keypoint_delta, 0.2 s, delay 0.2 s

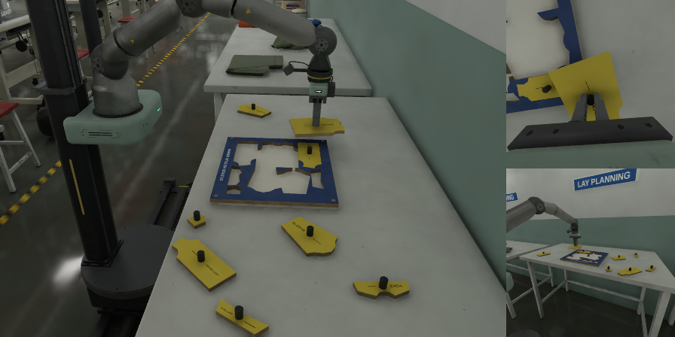R 182 465 1105, 0 100 0, 16 0 99, 13. Base. Camera 541, 0 49 87, 100 0 0

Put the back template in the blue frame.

R442500450514500515483500484 B500500500
